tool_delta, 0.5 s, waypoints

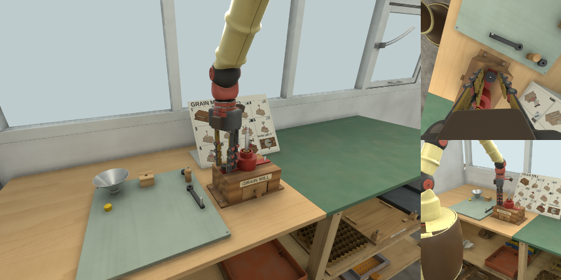R 41 316 568, 1 100 -1, -77 1 63, 37. Base. Camera 428, -1 38 92, 100 2 0

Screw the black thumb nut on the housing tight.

R500499501500500424483
